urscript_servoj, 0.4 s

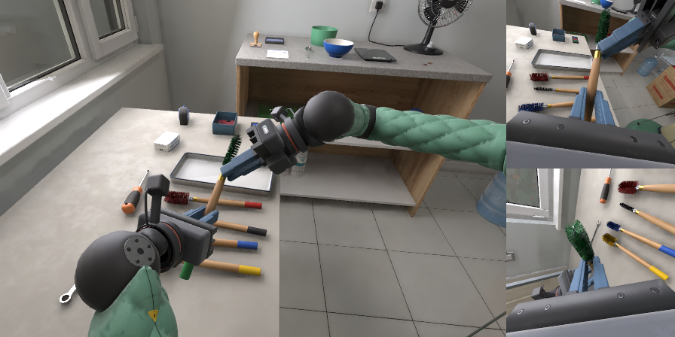R joints 69 44 -57 123 41 -79 121, 797 -107 250, 79 25 -56, -39 -49 -78, 11. L joints 71 33 -62 91 -57 63 -54, 822 -35 199, -16 -89 -42, -98 18 0, 16. Torso joints 493. Camera 680 309 577, 14 -79 -59, -98 -20 4
servoj([1.2057, 0.7597, -0.9869, 2.1507, 0.7229, -1.3714, 2.1078]) # right
rq_move(230) # right
servoj([1.2316, 0.5736, -1.0843, 1.5952, -0.9979, 1.0940, -0.9421]) # left
rq_move(217) # left
set_torso([0.493])

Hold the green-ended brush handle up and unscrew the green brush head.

servoj([1.0330, 0.9243, -1.0008, 2.1792, 0.3882, -0.6339, 1.7747]) # right
rq_move(255) # right
servoj([1.2308, 0.5720, -1.0825, 1.5948, -0.9944, 1.0952, -0.9432]) # left
rq_move(255) # left
